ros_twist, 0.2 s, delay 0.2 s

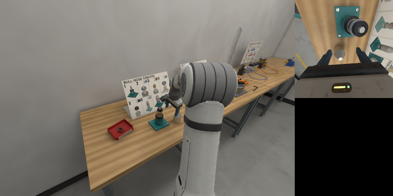R 576 -176 126, 20 -6 -98, 92 35 17, 80. Camera 11 129 608, 82 -20 -53, -24 -97 0

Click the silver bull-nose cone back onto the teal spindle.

twist: {linear: {x: -0.018, y: -0.084, z: -0.035}, angular: {x: -0.47, y: -0.01, z: 1.32}}
gripper: {position: 0.080}
